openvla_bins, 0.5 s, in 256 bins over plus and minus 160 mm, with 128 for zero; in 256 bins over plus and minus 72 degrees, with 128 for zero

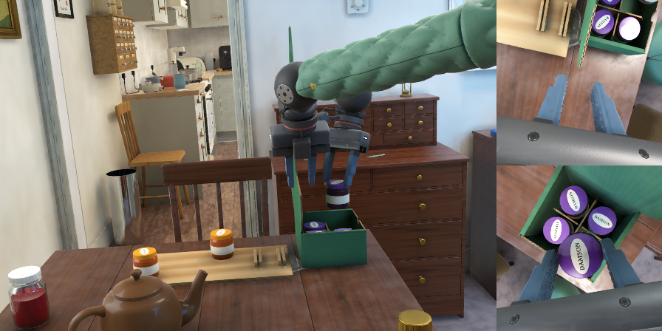R 213 33 1311, -20 98 -4, -71 -12 70, 52. L 108 28 1108, 8 84 54, 100 -8 -1, 30. Base. Camera 519, -7 -97 -23

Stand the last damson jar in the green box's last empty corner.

134 155 138 127 128 128 100 128 128 128 128 128 128 70 128 128 128
